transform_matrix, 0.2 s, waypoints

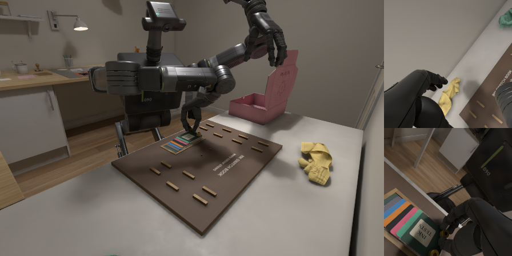R 416 44 807, 1 0 -100, -88 -48 -1, 11, tips 15 33 125, 24 59 126, 6 60 125, -10 40 66, -22 39 60. L 542 210 1067, 0 0 -100, -100 0 0, 96, tips 15 12 123, 21 -106 124, 4 -106 125, -13 -107 122, -28 -104 102. Camera 1016 -289 1121, -79 44 -42, 47 88 4
right matrix: 0.480 -0.877 0.008 0.416 -0.877 -0.480 0.000 0.044 0.004 -0.007 -1.000 0.807; gripper: 0.011; thumb: 0.015 0.033 0.125; index: 0.024 0.059 0.126; middle: 0.006 0.060 0.125; ring: -0.010 0.040 0.066; little: -0.022 0.039 0.060
left matrix: 0.001 -1.000 -0.003 0.542 -1.000 -0.001 -0.002 0.210 0.002 0.003 -1.000 1.067; gripper: 0.096; thumb: 0.015 0.012 0.123; index: 0.021 -0.106 0.124; middle: 0.004 -0.106 0.125; ring: -0.013 -0.107 0.122; little: -0.028 -0.104 0.102

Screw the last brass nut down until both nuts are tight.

right matrix: 0.409 -0.912 0.007 0.416 -0.912 -0.409 -0.001 0.043 0.004 -0.006 -1.000 0.807; gripper: 0.007; thumb: 0.016 0.038 0.123; index: 0.024 0.058 0.125; middle: 0.006 0.059 0.124; ring: -0.010 0.040 0.065; little: -0.021 0.039 0.060
left matrix: 0.001 -1.000 -0.002 0.542 -1.000 -0.001 -0.001 0.210 0.001 0.002 -1.000 1.067
